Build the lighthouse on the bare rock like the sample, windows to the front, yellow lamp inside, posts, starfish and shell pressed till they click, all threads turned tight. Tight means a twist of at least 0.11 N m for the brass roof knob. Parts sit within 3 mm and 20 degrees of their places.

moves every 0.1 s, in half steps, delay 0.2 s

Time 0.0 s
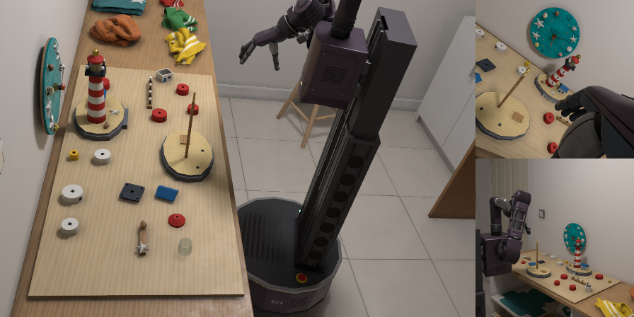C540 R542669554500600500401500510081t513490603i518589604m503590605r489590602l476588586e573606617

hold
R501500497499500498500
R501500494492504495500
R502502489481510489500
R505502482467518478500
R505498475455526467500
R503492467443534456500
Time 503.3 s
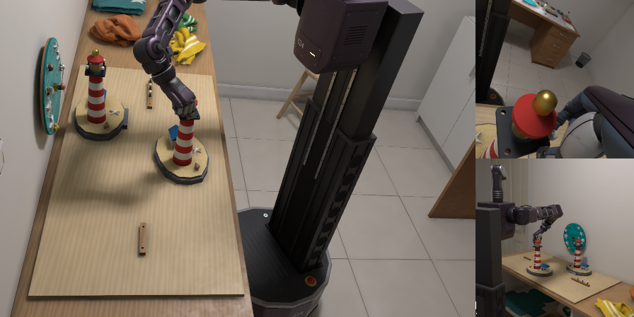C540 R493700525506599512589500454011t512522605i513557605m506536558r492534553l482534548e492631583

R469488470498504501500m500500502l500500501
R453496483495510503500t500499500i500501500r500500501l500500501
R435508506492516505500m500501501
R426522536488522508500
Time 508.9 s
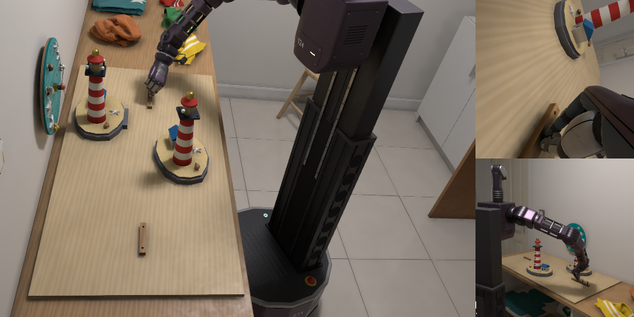C540 R462748616457590493516500401000t512532605i514546606m505537555r491534549l482534545e515657655

R510440482
R523434459500502500500
R535434437500506500500
R536440431500506500500
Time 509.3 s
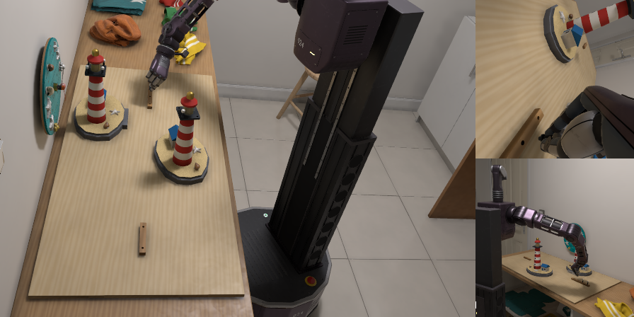C540 R463739614456590494515500401000t512532605i514545606m505537555r492535549l482534545e516651658

R534448438500506500500
R530454443499504498500
R524462453499504498500
R519470464
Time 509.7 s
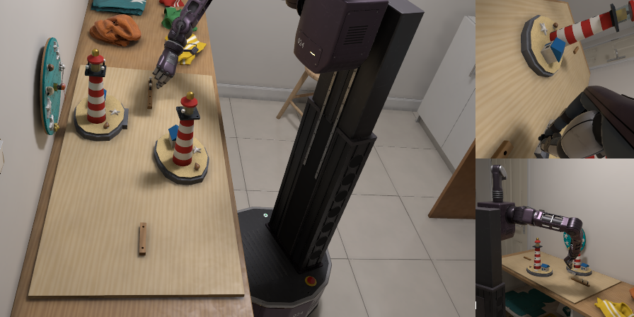C540 R471727600456590495511500401000t512532605i514545606m505537555r492535549l482534545e515640660

R514476474498502501500
R512480478500502500500
R512482478500502500500
R514482477e501494502
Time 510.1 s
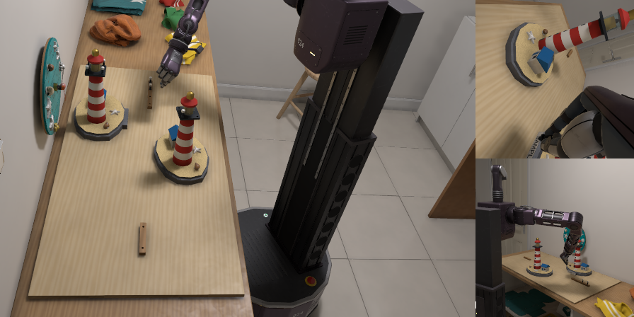C540 R474722594456590495509499400000t512532605i514545606m505537555r492535549l482534545e512633657

R515482479502502499500e511504510
R519478478e512506511
R530454454502502499500
R544442431500504500500
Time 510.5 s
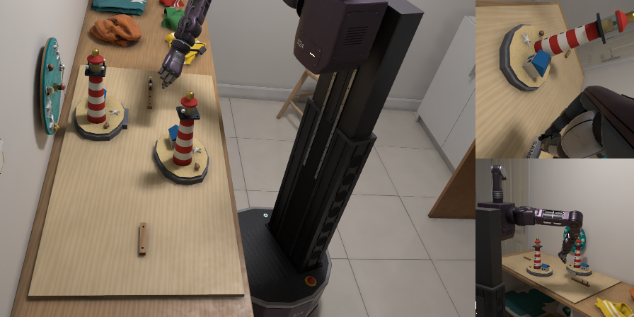C540 R475720591456590496508500400000t512532605i514545606m505537555r492535549l482534545e512632657

R547434415500508500500
R549430411500508500500
R549430411500508500500
R549430414500508500500
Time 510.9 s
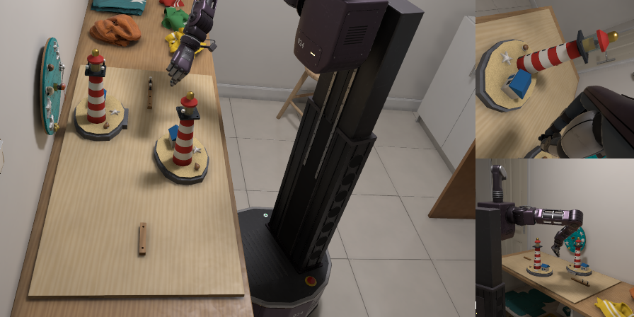C540 R483709578456590498504500400000t512532605i514545606m505537555r492535549l482534545e510631656

R549428414500508500500t502510497l500501499e460510450
R549430411500506500500
R551430412500506500500
R549428411498508501500
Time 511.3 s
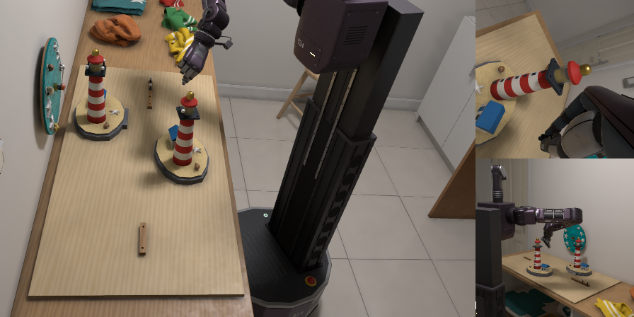C540 R492695561456590501499500400000t512532605i514545606m505537555r492535548l482534544e503630647

R549436411500508500500
R551448412500508500500e465452372
R547480417500508500500e473468374
R540516426498508501500e485504381
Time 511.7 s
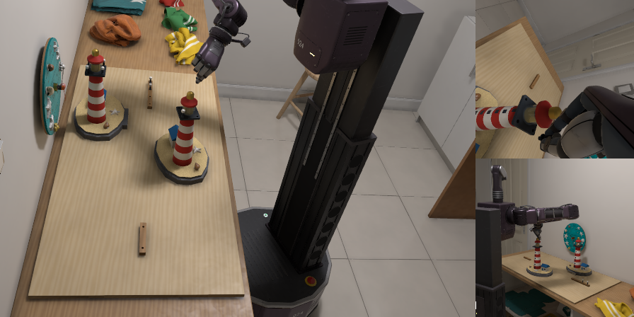C540 R502682544456590503494500400000t513532605i514545606m505537555r492535548l482535544e494626628

R535550439500506500500e492530396
R523568454500506500500e496532417
R503564472
R484548486
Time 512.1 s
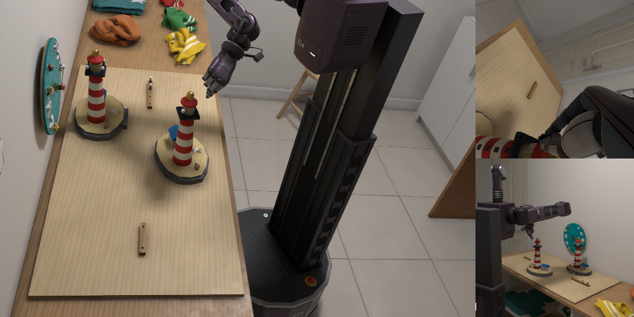C540 R509686531456590505489500401000t513532605i514545606m505537555r492535548l482535544e490625604

R475532497
R473520503
R482510502
hold
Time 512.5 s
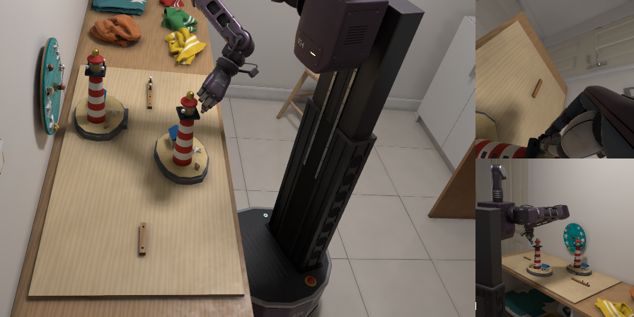C540 R506696528457590506488500401000t513532605i514545606m505537555r492535548l482535544e490630599

hold
hold
hold
R500504500497502502500
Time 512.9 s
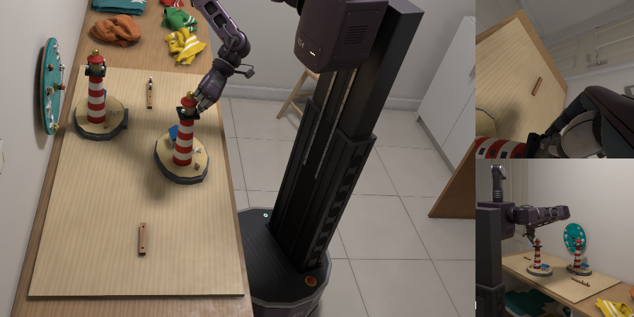C540 R504697529457590505488500401000t513532605i514545606m505537555r492535548l482535544e489631600

R497508499495502503500
R497510499495500503500
R499510498
R502510499
R502508499
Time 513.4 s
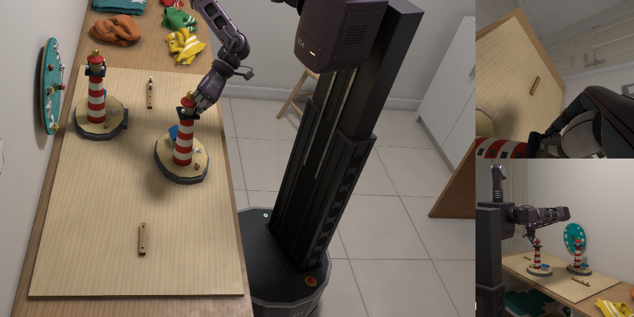C540 R503698529455589503487497401000t513532605i514545606m505537555r492535548l482535544e490633602

R502504499
hold
hold
hold
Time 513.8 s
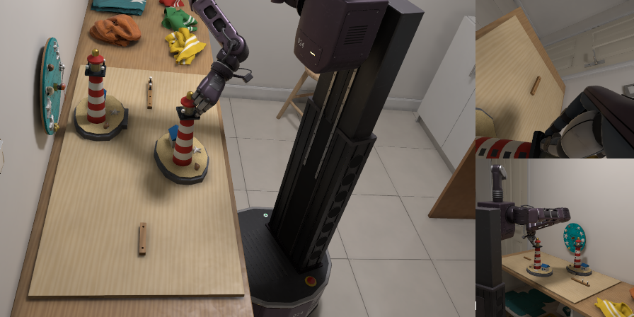C540 R503699529455589503487497401000t513532605i514545606m505537555r492535548l482535544e490634602

Rt501505499i501496499
Rt500499500i500501500
Rt500498500i500502500
Rt500496500i499504500
Rt500491499i498512499m500500502r500500502l500500501
Rt500491499i498514498m500499504r500498503l500499503
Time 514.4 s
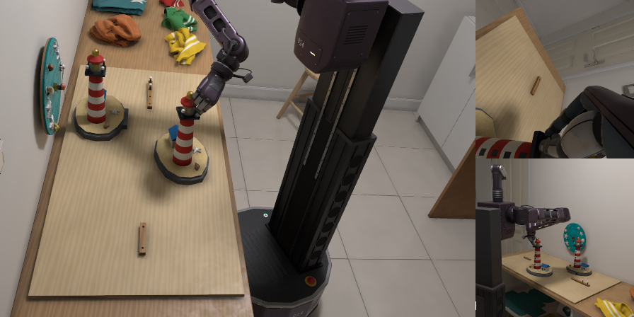C540 R503699529455589503487497401000t513529605i514546606m505537555r492535548l482535544e490634602

Rt500496499i499509498m500500503r500499505
Ri500503500m500500502l501499504
R509498496m500500502r500501503l501499503
R519492497i500498500r500500502
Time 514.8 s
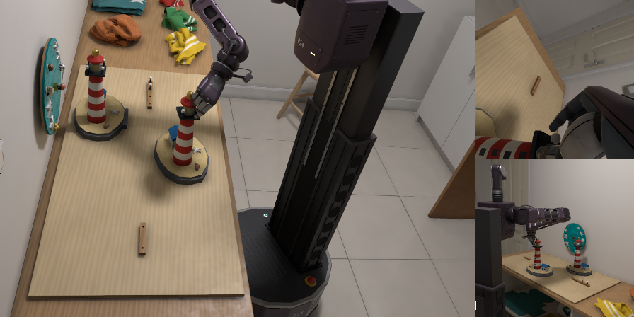C540 R503699529455589503487497401013t512521604i512557605m505537558r492534551l481534546e490634602

R531482497m500500502l500500501
R538466499499502498500m500500502r500500501l500500501e500478481
R529444508500504496500t500499500i500501500r500500501
R509422518500506493500m500500502
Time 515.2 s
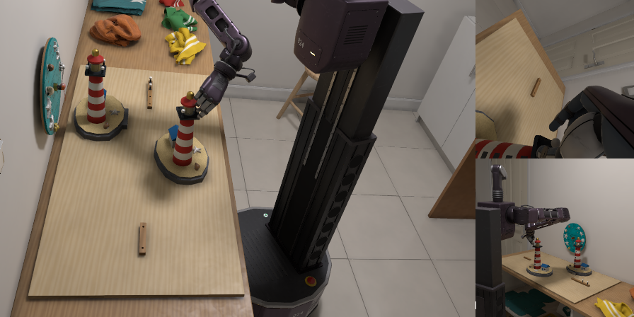C540 R507697528455589503487497401011t513522604i512556605m505537560r492534555l482533549e490633599

R491406530501510490500
R481400541499512487500
R474414552497512485500e517434596
R467442564497512485500e524456611
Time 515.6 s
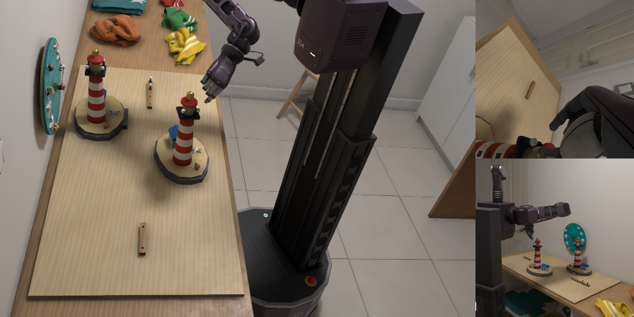C540 R508682533460592505482497402013t512521604i513557605m506536562r492534556l482533550e490620608

R460480574497512485500
R455518581497512485500
R454546587497512485500
R456564586499512487500
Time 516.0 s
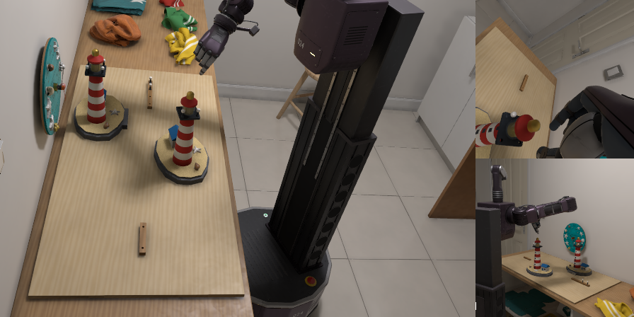C540 R502672544469595505475497403013t512521604i513557605m506536562r492534556l482533550e494615624

R456570583497512488500
R457570580497510488500
R458572582497510488500
R458572582497510488500
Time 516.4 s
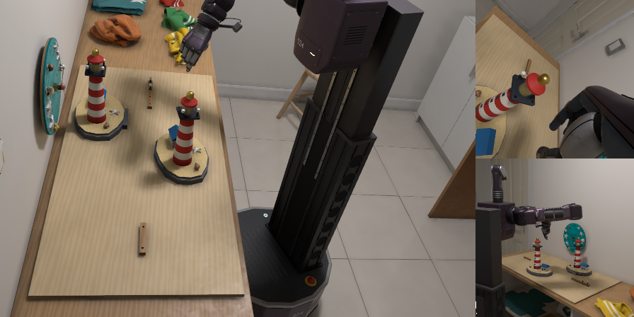C540 R493683561479598505467498406013t512521604i513557605m506536562r492534556l482533550e502625646

R456572583497510488500e545518552
R456570583496510491500e542516539
R455570581496512491500e534516530
R456570583495512489500e529518522
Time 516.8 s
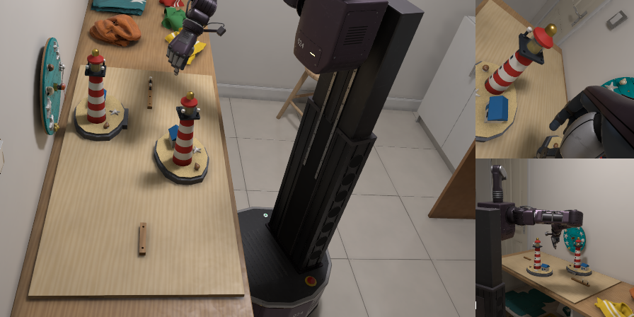C540 R484699580489599503460499408013t512521604i513557605m506536562r492534556l482533550e515632660

R455570581495510489500e515514512
R456570583495510489500e504512502
R456570583495510489500e497516495
R455570581496510491500e498530494
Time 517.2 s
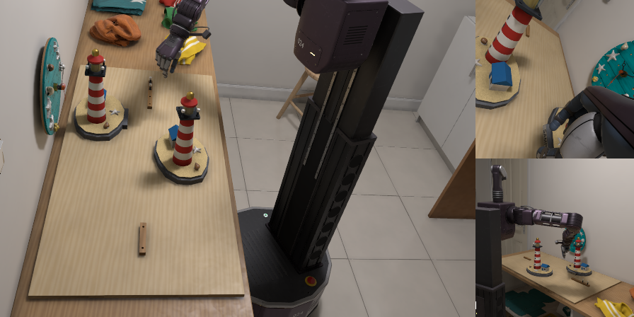C540 R475714596497600500453499412013t512521604i513557605m506536562r492534556l482533550e518635663

R455570581496510491500
R458570582493510490500
R459566577493510490500
R462562570495510492500
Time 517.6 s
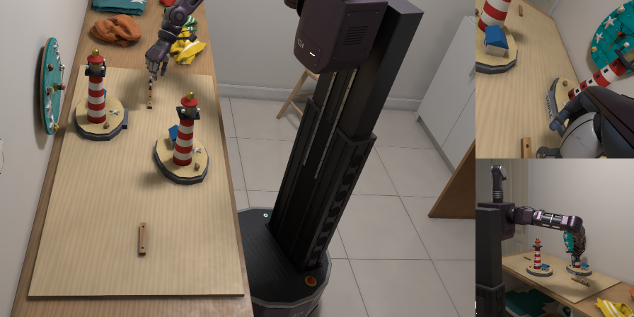C540 R467726611504600498448500415013t512521604i513557605m506536562r492534556l482533550e517640662

R469550558496508493500e492562472
R479534542e499550479
R492520524499504498500e501534487
Re501516494
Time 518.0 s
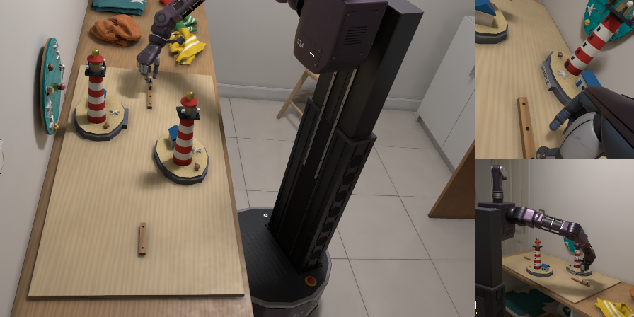C540 R459739626511599492442500418013t512521604i513557605m506536562r492534556l482533550e515653656

hold
hold
R502500499
hold
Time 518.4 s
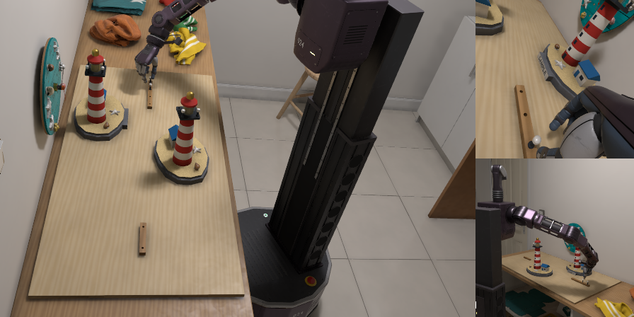C540 R458741628511599491441500419013t512521604i513557605m506536562r492534556l482533550e515655656

R507508496
R510514493
R510524493
R507528493e505532490
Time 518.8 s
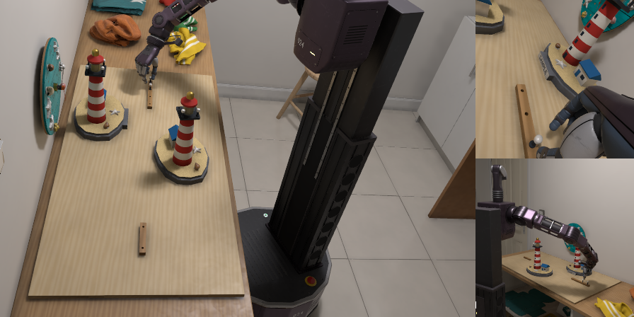C540 R459743628511599492441500419013t512521604i513557605m506536562r492534556l482533550e515656655

R504528495
R503524498
hold
R503504498
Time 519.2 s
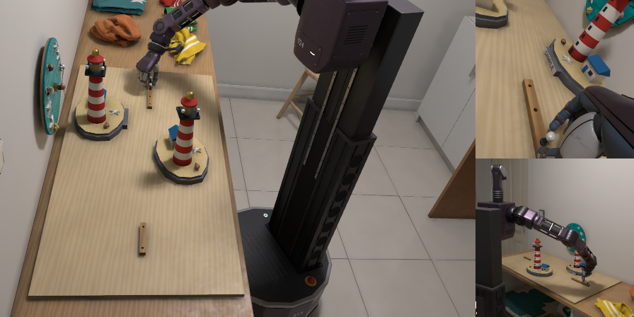C540 R460747627511599492441500419013t512521604i513557605m506536562r492534556l482533550e516660654

hold
Rt500504500i500495500
hold
Rt500504500i500495500
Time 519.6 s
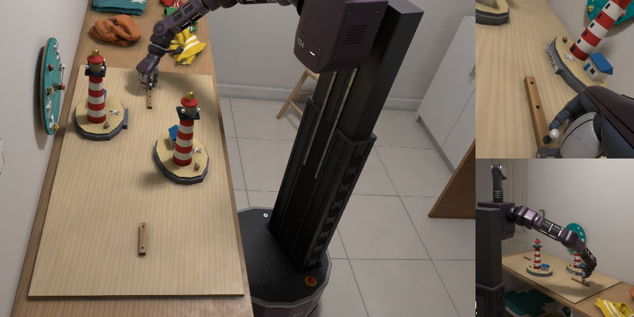C540 R460749627511599492441500419012t513522604i513557605m506536562r492534556l482533550e516661653

Rt500503500i500499500
R502498499t500503501
Rt500503501
Rt500504500
Rt500506500
Rt500506500
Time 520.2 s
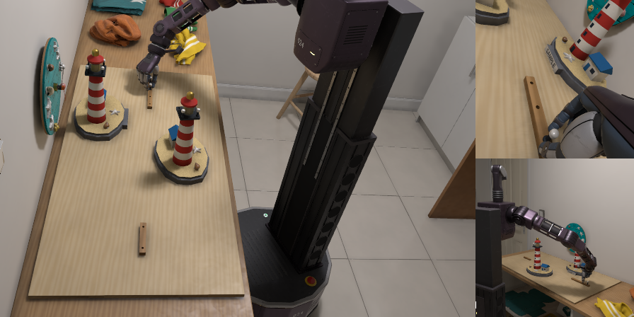C540 R460749627511599492441500419005t513527605i513553605m506536562r492534556l482533550e516661653

Rt500505500
Rt500503499i500497500
Rt500506497i501492498m500500499r500500499l500500499
Rt500507497i501491498m500500497r500500497l500500498
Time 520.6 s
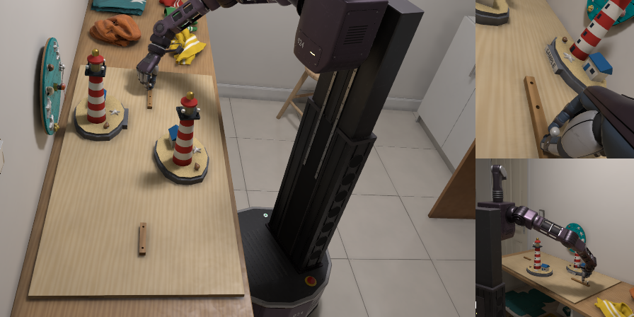C540 R460748627511599492441500419000t513533605i513553605m506536562r492534556l482533550e516661653

Rt500507498i501493498l501500498
Rt501507498m500500497l501500498
Ri501495498m500500497r500500498l501500498
Rr500500498l500500498
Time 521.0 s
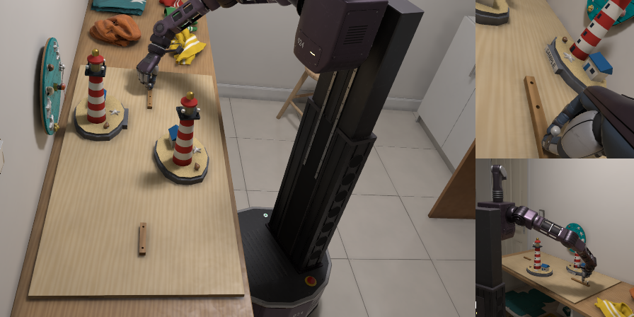C540 R460749627511599492441500419000t512534604i513549605m506537559r492534553l482533548e516661653

Rm500500497r500500498l500500498
hold
Rm500500498r500501498l500501498
hold
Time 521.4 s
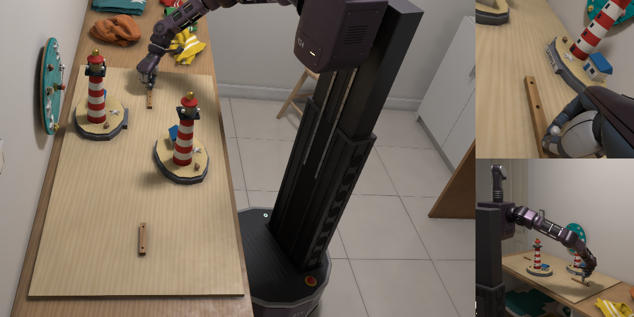C540 R460749627511599492441500419000t513535604i513549605m506537555r492534550l482533545e516661653

R501498497
R498498497
Rm500501499r500501499l500501500
hold
hold
